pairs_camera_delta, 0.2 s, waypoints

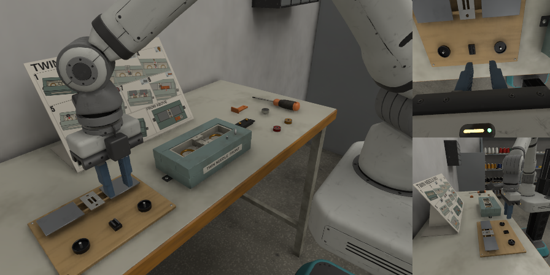R -164 87 522, 5 87 49, 68 -39 62, 28. Base. Camera 1229, -4 -87 -49

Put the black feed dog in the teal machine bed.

position x=-18 y=+51 z=+16 rotation rx=+0.1 ry=+0.7 rz=+0.7 | base forward=+0 left=+0 turn_left=+0.0
